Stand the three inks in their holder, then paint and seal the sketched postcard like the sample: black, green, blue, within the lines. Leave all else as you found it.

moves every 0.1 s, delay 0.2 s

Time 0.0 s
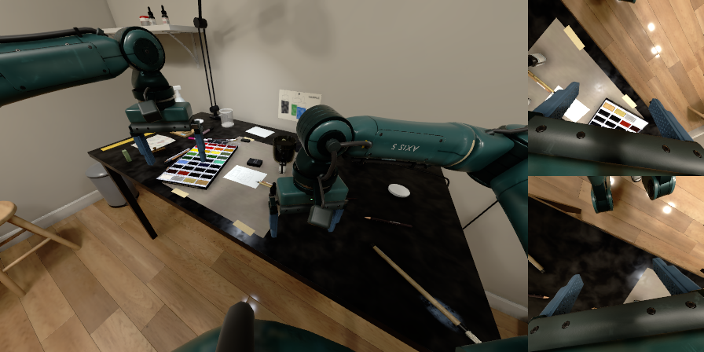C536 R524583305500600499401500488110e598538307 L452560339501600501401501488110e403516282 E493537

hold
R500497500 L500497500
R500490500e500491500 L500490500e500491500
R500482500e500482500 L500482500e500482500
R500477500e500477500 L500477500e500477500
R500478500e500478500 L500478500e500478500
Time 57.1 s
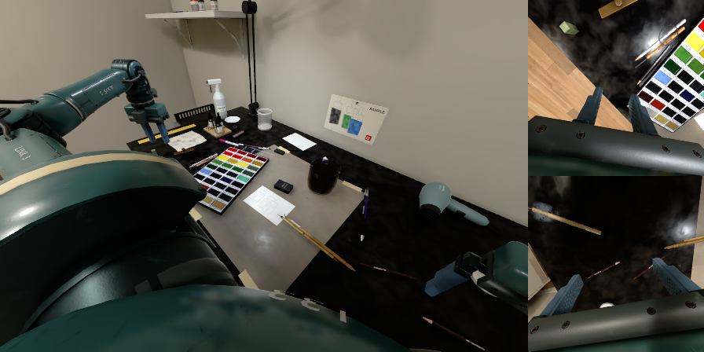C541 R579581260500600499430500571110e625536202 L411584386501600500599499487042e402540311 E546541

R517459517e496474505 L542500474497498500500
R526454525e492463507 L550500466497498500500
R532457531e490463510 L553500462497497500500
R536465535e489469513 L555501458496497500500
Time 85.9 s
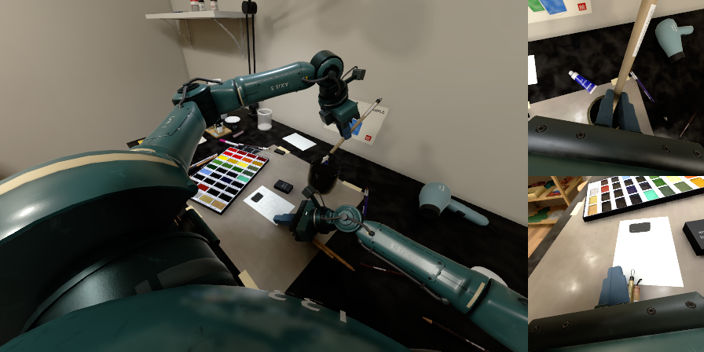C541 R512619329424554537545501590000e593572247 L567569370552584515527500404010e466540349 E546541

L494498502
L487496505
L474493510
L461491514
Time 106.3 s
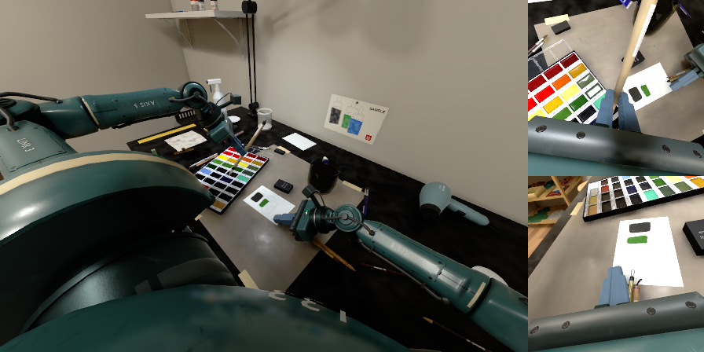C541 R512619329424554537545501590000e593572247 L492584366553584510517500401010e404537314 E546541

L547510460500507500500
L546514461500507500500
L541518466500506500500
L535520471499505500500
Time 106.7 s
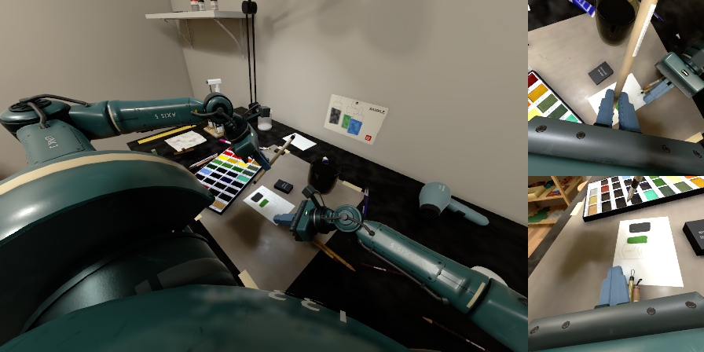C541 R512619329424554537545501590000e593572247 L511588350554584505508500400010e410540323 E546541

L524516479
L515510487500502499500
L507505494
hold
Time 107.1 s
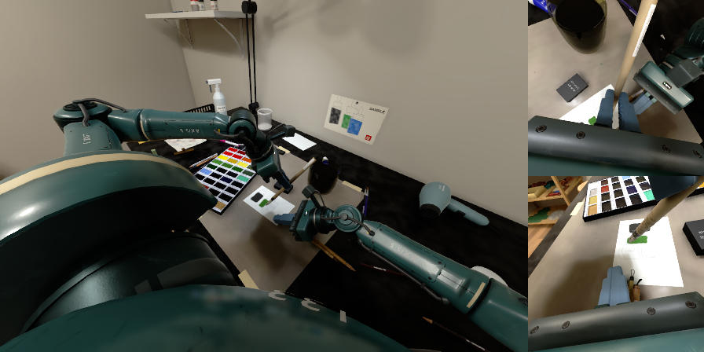C541 R512619329424554537545501590000e593572247 L523594341554584501503500400010e418543331 E546541

hold
hold
hold
hold
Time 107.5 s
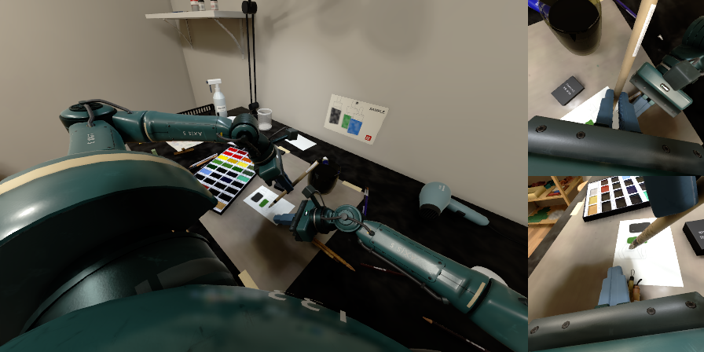C541 R512619329424554537545501590000e593572247 L523595340554584501503500400010e418544331 E546541

L500499501
hold
hold
hold
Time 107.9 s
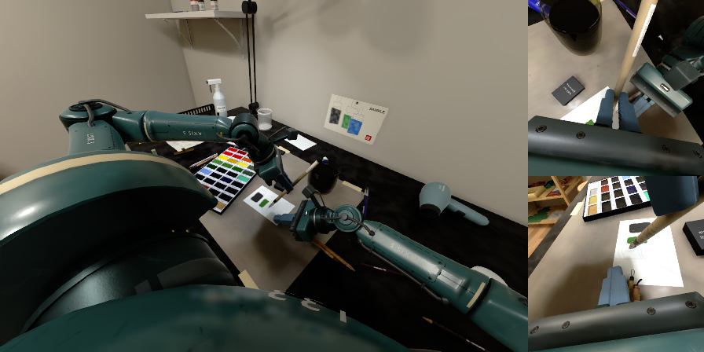C541 R512619329424554537545501590000e593572247 L523595341554584501503500400010e418544331 E546541

L500506500
L499511500
L500511500
L500507500
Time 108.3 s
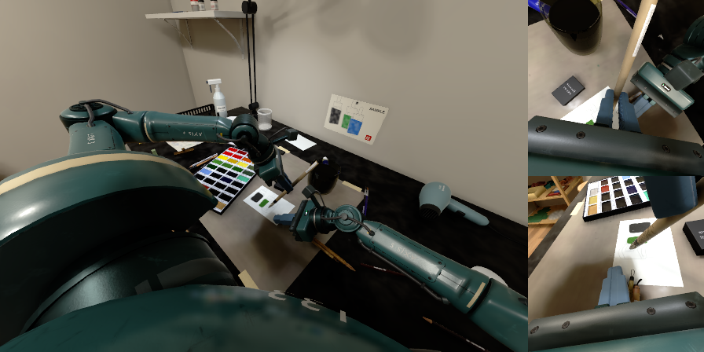C541 R512619329424554537545501590000e593572247 L523597341555584501503500400010e419544331 E546541

L502504499
L503501500
L506500504
L508500510
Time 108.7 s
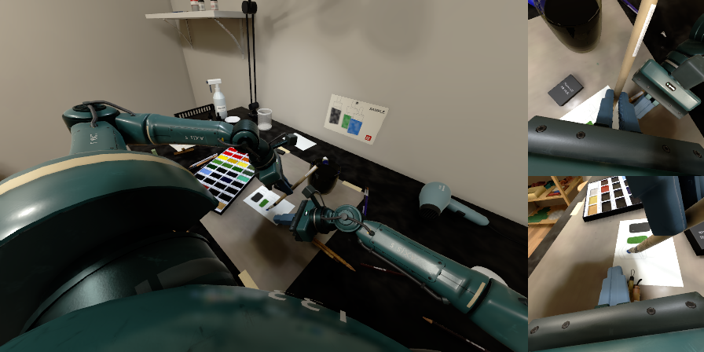C541 R512619329424554537545501590000e593572247 L524599340554584501503500400010e419544331 E546541

L505500510
L499500506
L495500499
L493500493
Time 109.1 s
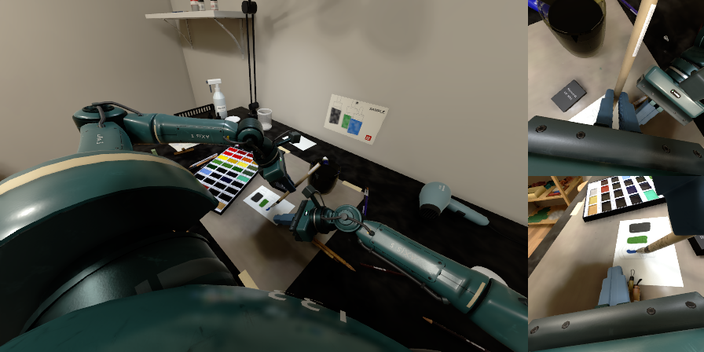C541 R512619329424554537545501590000e593572247 L526599343554584501502500400010e421545333 E546541

L493500490
L494500490
L499501492
L505501494
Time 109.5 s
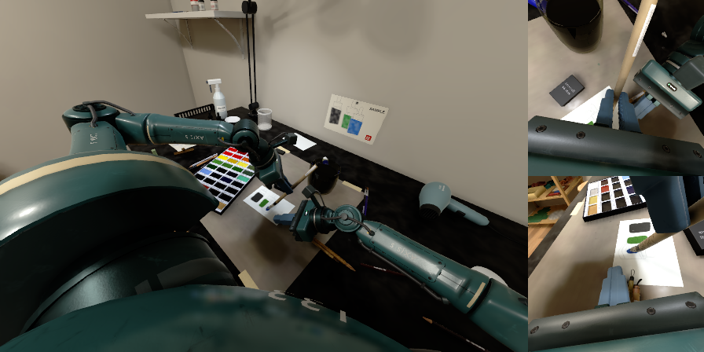C541 R512619329424554537545501590000e593572247 L523598341554584502503500400010e419544331 E546541

L508501501
L510500507
L510500511
L509500511
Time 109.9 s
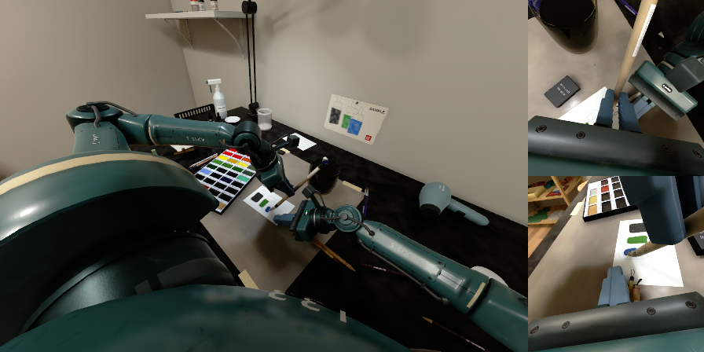C541 R512619329424554537545501590000e593572247 L525599340554584501503500400010e421545333 E546541

L503500511
L497500509
L493500508
L492500506
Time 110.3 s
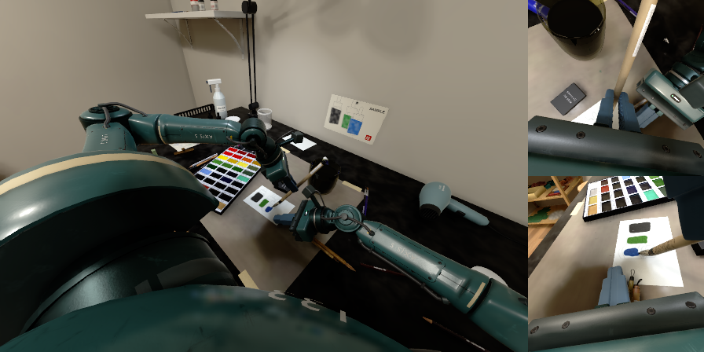C541 R512619329424554537545501590000e593572247 L527599344554584501503500400010e422546334 E546541

L492500500
L491500492
L491500487
L492500487
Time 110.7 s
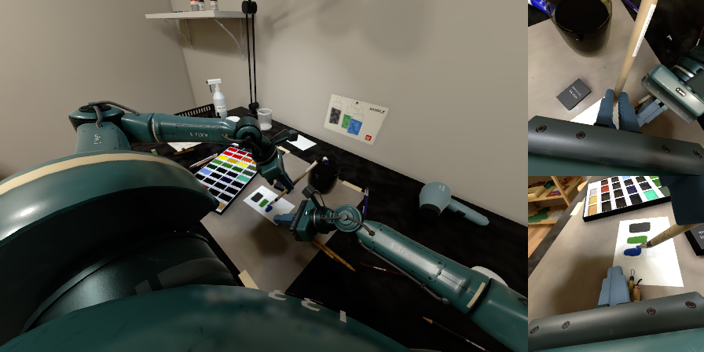C541 R512619329424554537545501590000e593572247 L524599344554584501503500400010e419545332 E546541

L495501492
hold
hold
hold
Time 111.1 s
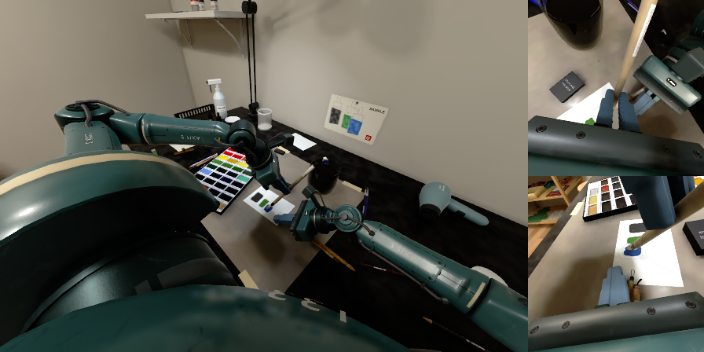C541 R512619329424554537545501590000e593572247 L521599341554584501503500400010e417543330 E546541

L497499500
L495499499
L499499496
L506500493
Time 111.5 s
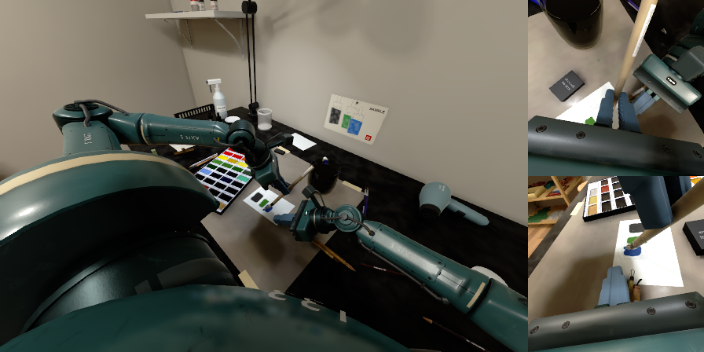C541 R512619329424554537545501590000e593572247 L520598340554584501503500400010e416543329 E546541

L511500491
L511501492
L507500495
L503500499
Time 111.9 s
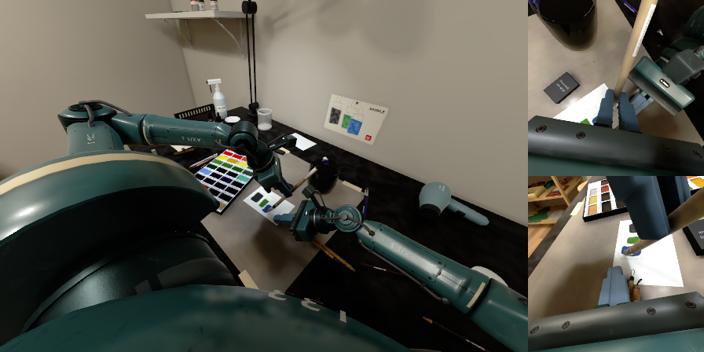C541 R512619329424554537545501590000e593572247 L523598337554584501503500400010e418544331 E546541

L504500504
L507501508
L509500510
L508500510
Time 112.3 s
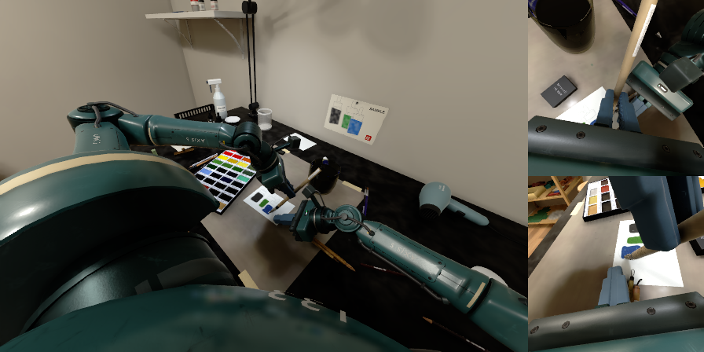C541 R512619329424554537545501590000e593572247 L526599338554584501503500400010e421545333 E546541

L508500510
L508500509
L505500506
L502500503
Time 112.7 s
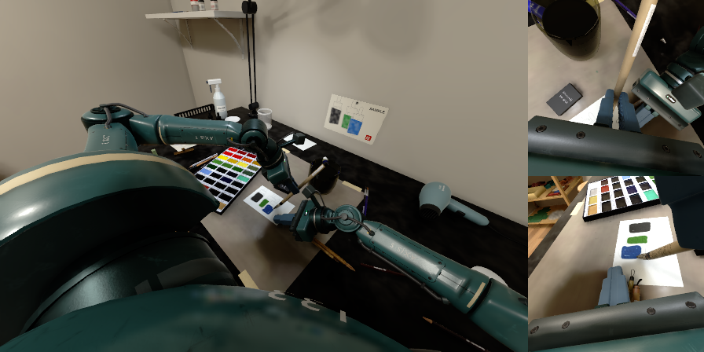C541 R512619329424554537545501590000e593572247 L529598342554584501503500400010e424547335 E546541

L497500504
L494500506
L492500508
L493501507
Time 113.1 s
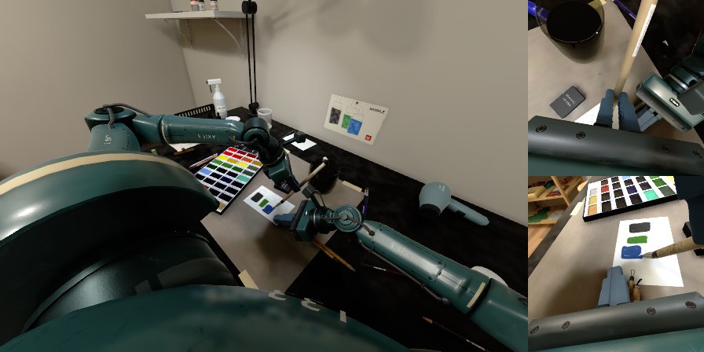C541 R512619329424554537545501590000e593572247 L528598344554584501503500400010e424547335 E546541

L493501508
L493500507
L495500505
L497500501
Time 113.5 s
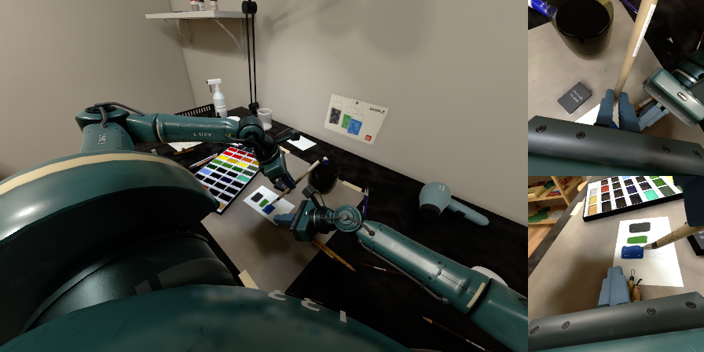C541 R512619329424554537545501590000e593572247 L526599347554584501503500400010e422546334 E546541

L496501496
L494500491
L492500488
L492500489
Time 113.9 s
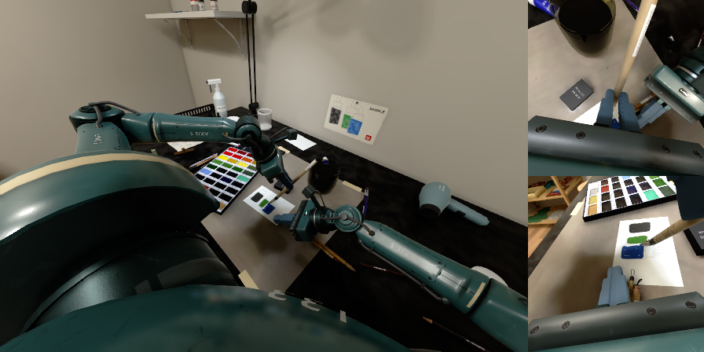C541 R512619329424554537545501590000e593572247 L524598346554584501503500400010e420545333 E546541

L491501489
L492500489
L496498493
L502495498
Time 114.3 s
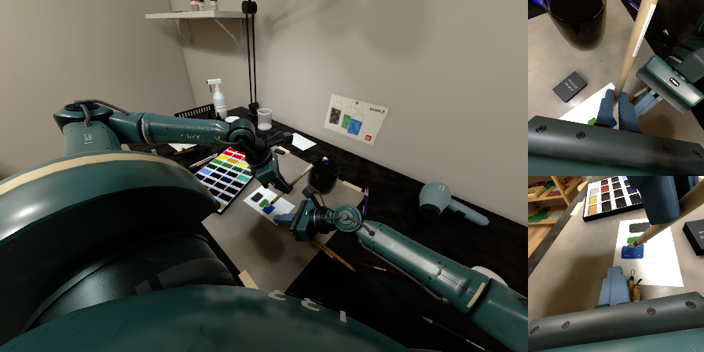C541 R512619329424554537545501590000e593572247 L520598341554584501503500400010e416543329 E546541

L505489501
L506485501
L504490501
hold
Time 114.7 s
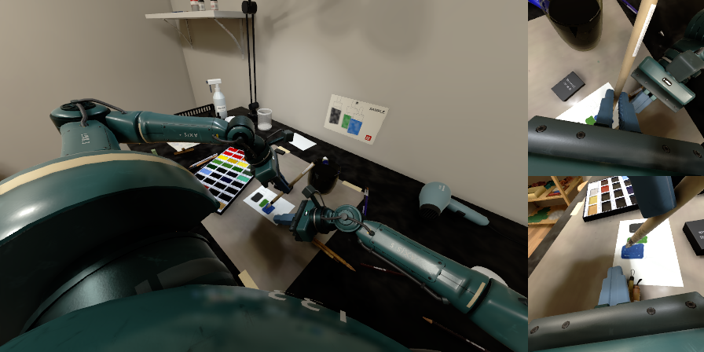C541 R512619329424554537545501590000e593572247 L521595340554584501503500400010e416543329 E546541

L500500500
hold
hold
hold
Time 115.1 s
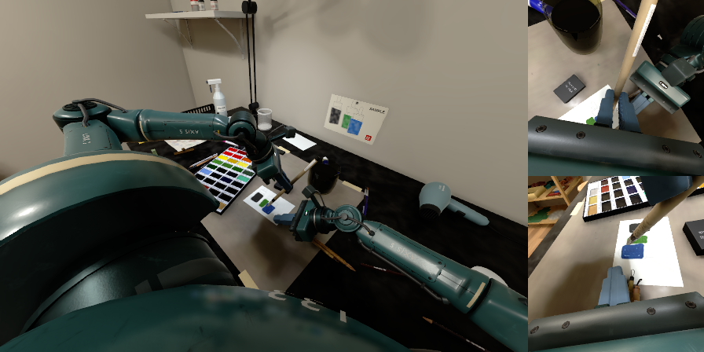C541 R512619329424554537545501590000e593572247 L522593340554584501503500400010e417543330 E546541

L503494502500499500500
L507486505
L515474510500498500500
L522463515500496500500e523503518
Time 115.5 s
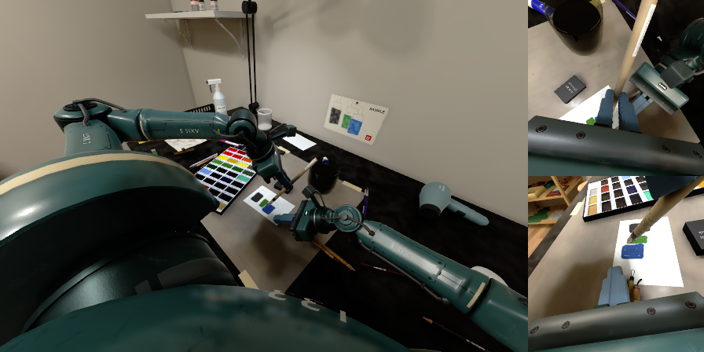C541 R512619329424554537545501590000e593572247 L523591341554584502504500400010e418543331 E546541

L531458520500494500500e535501524
L538459525500494500500e545498527
L544464529500493500500
L547470532500493500500
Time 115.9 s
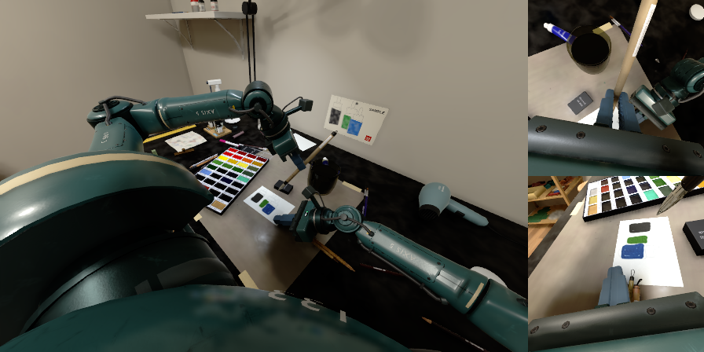C541 R512620329424554537545501590000e593572247 L533577348554584505509500400010e427545337 E546541

L550479533500492500500
L552488534501492500500
L550504533501492500500
L543519529501493499500
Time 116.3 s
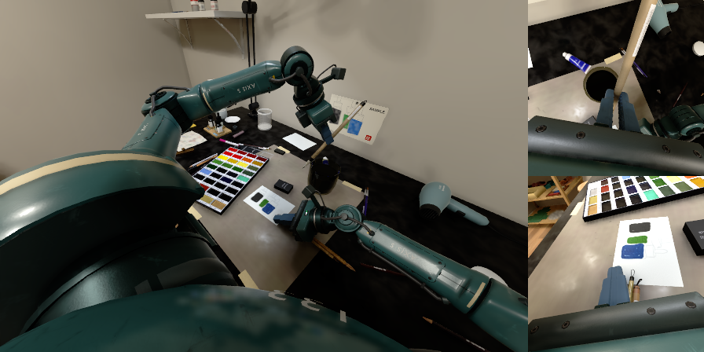C541 R512619329424554537545501590000e593572247 L555565362552584510521499402010e455543348 E546541

L526534518
L509543508501498499500
L500541505
L497532505
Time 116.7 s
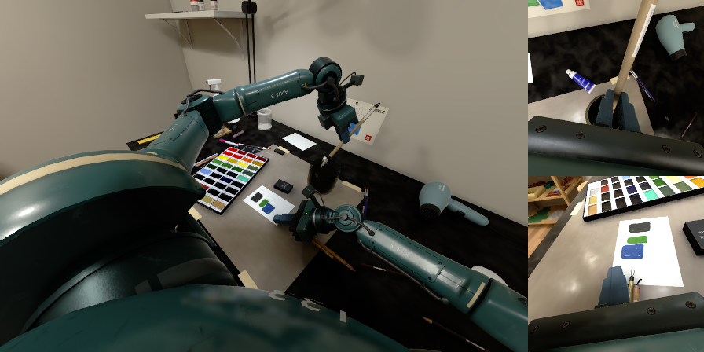C541 R512619329424554537545501590000e593572247 L567574370552584514527500404010e466545349 E546541

L494522506
L491515504
L493508495e492498500
L498503486
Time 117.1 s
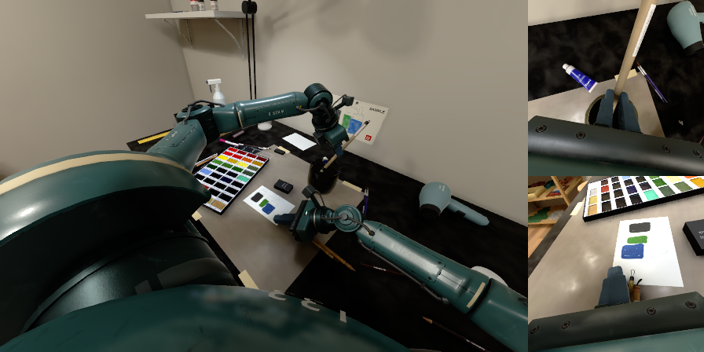C541 R512619329424554537545501590000e593572247 L565586372552584515527500404010e464551349 E546541

L508500486
L515500493
L516500504
L510500513
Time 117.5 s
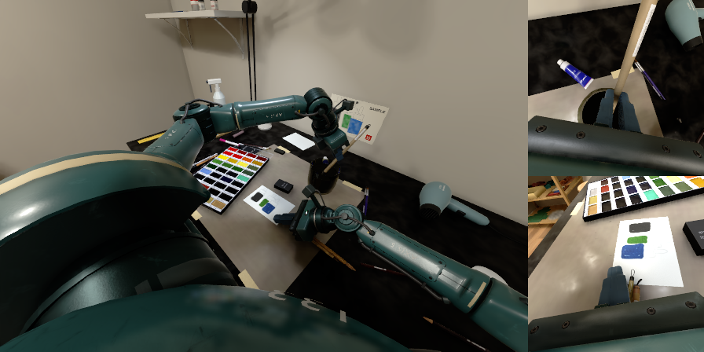C541 R512619329424554537545501590000e593572247 L567587368552584515527500404010e464550349 E546541

L498500516
L488500513
L484501503
L486500492
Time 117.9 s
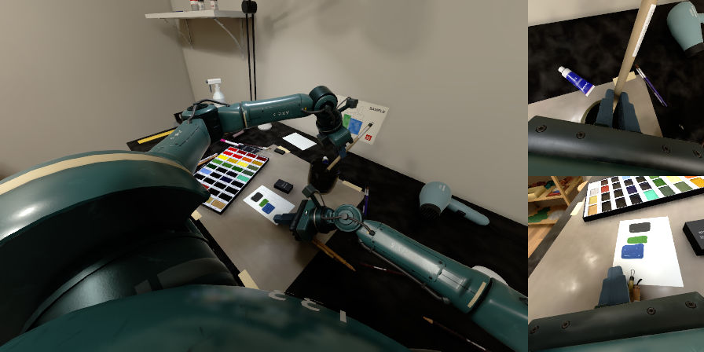C541 R512619329424554537545501590000e593572247 L567587373552584515527500404010e465550349 E546541

L495500485
L505500484
L514501492
L517501502
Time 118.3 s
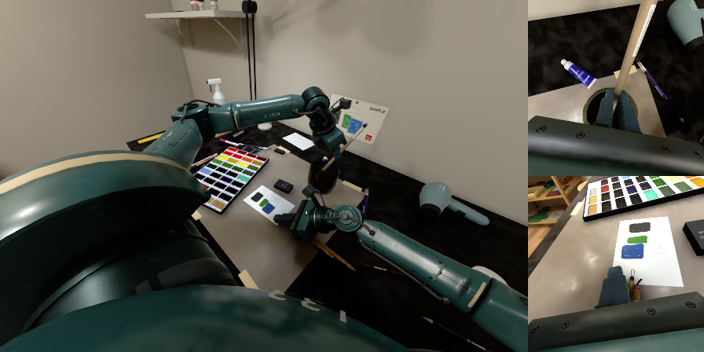C541 R512619329424554537545501590000e593572247 L565587368552584515527500404010e462550348 E546541

L511500512
L502498516
L494487509
L491476497
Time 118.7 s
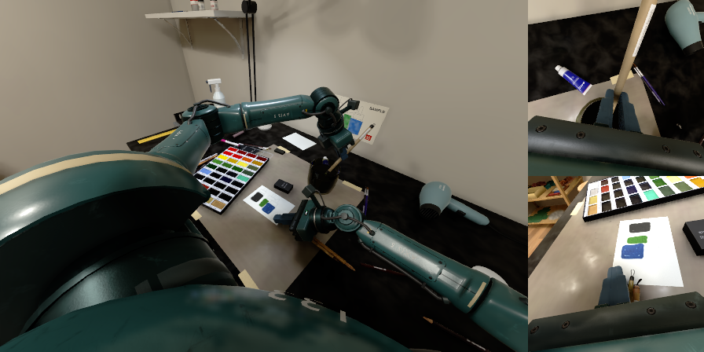C541 R512619329424554537545501590000e593572247 L569587371552584515527500404010e467550349 E546541

L493464493
L497462496
L500468500
L501477500
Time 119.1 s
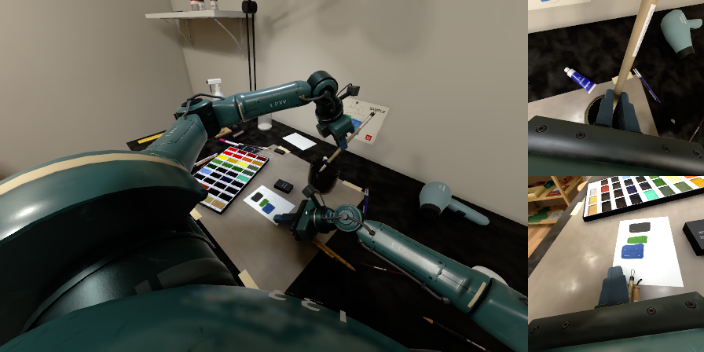C541 R512619329424554537545501590000e593572247 L567576370553584515527500404010e465547349 E546541

L500489500
hold
hold
hold
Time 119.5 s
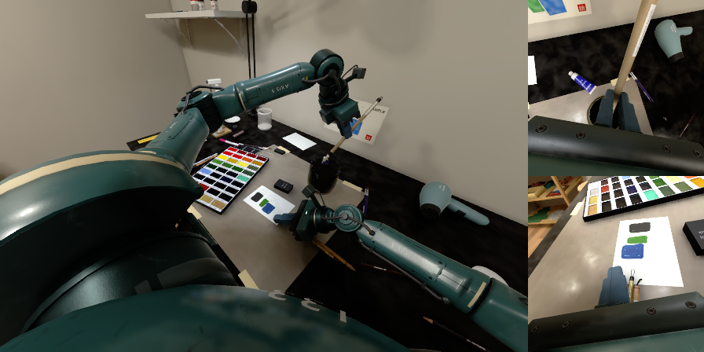C541 R512619329424554537545501590000e593572247 L567568370552584515527500404010e467543349 E546541

hold
L500500501
R500502499
R500496499
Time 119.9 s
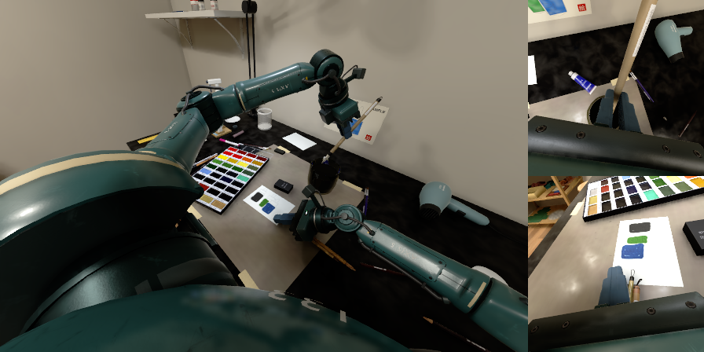C541 R512619329424554537545501590000e593572247 L567568370552584515527500404010e467543349 E546541

R501487499
R501469500
R502456497
R505453485
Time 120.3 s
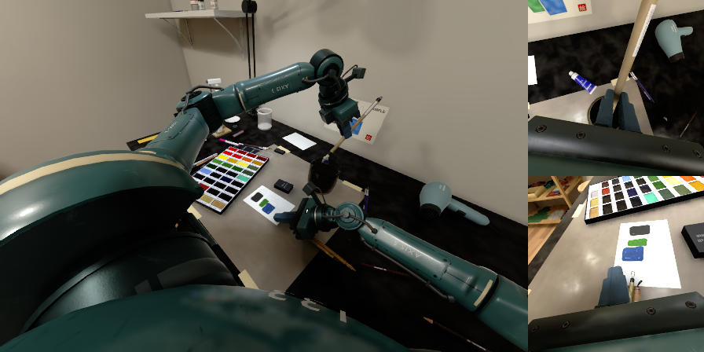C541 R512613329425554537545501589000e595567247 L567568370552584515527500404010e467543349 E546541

R510458472 L500500499
R514464463 L501497494499498501500
R518469460 L501493486499495503500
R532481463 L502492470498491506500
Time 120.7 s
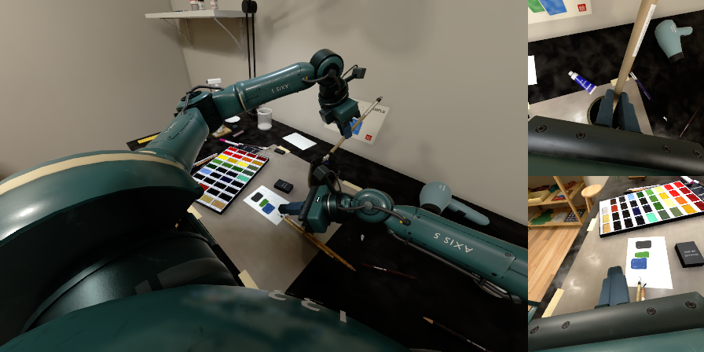C541 R516595319425555537545501589000e606553242 L567568369552584515528499404010e467543349 E546541

R547492469e530500454 L503494454497487509500
R556500474500500501500 L505498443496484510500
R559504477 L505500438495482511500
R560507477 L504503435493481511500
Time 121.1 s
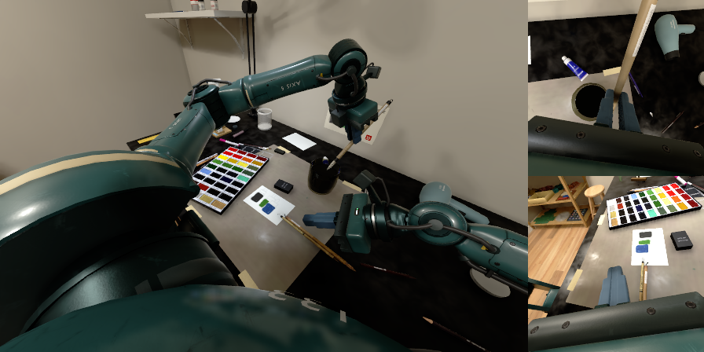C541 R530590307425554537545501589000e615550230 L568565356542589519541500409010e471540349 E546541

R560508478 L505505435493481510500e541487490
R559509478 L504507435492481509500
R559511478 L504508434492481509500
R558514478 L505510434491481509500e541487481
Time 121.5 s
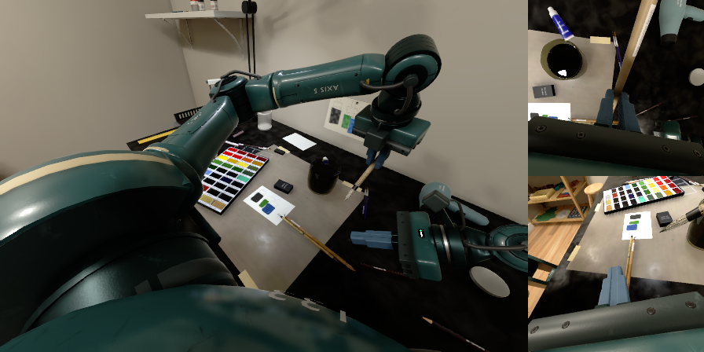C541 R555593298424554537545501589000e623556209 L570567329523595520564500423010e487535346 E546541

R557517478 L506511434490481508500e540487478
R552519480 L506512435490481507500e537496478
R545521483 L506515434489481506500e538507476
R532517488 L506517434489481506500
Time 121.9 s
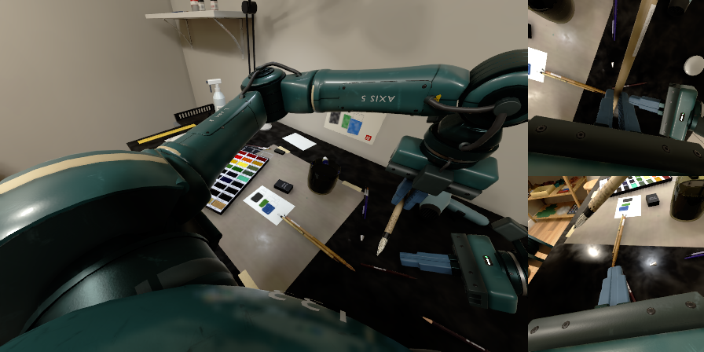C541 R579599289424553537545501589000e625559195 L572571302507599511582501443010e505530339 E546541

R520512493 L506518434489481505500
R509505497 L506520435489482504500
L507523436488482503500
L507525438488482502500
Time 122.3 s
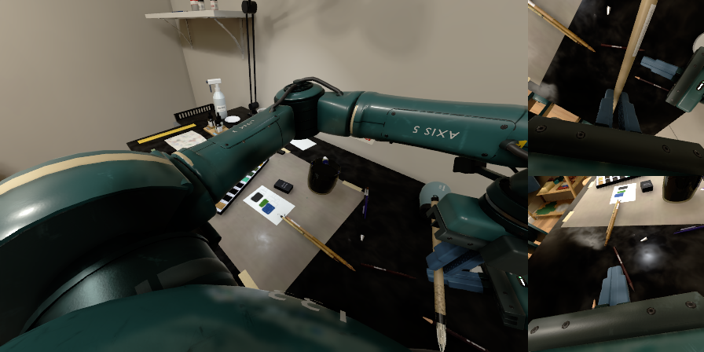C541 R591605285424553537545501589000e624561190 L575579271497600495595501470010e523535326 E546541

L507527439489482502500
L508530440489483501500
L508534441489483500500
L508537445489484499500
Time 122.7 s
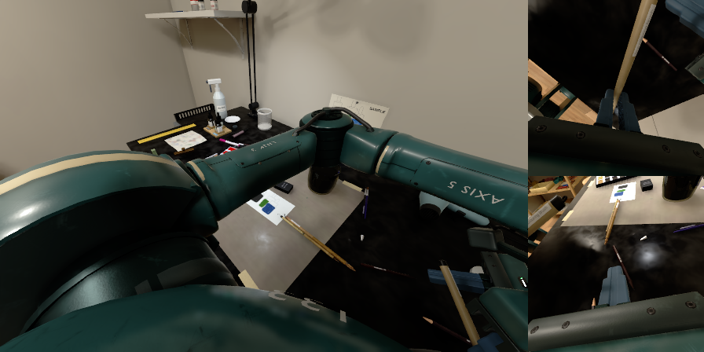C541 R592605285424554537545501589000e624561190 L579590245498598479600501495010e532544315 E546541

L508540448490485499500e508534477
L507541455491486499500e505538477
L506539465493489498500e501534481
L504534480496493498500
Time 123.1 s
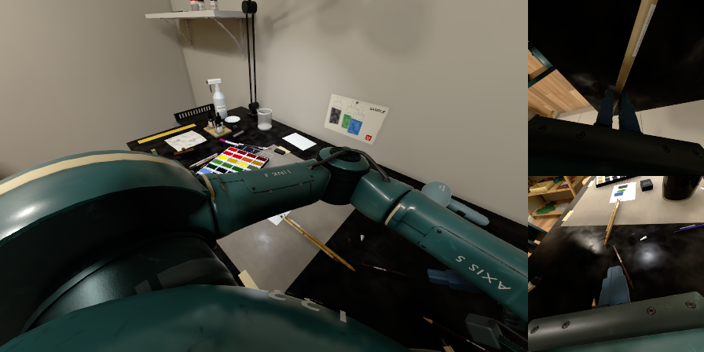C541 R591605285424554537545501589000e624561190 L581604226503594467599501514010e536554307 E546541

L502527493498497499500
L501519500
L500512501
L500506500
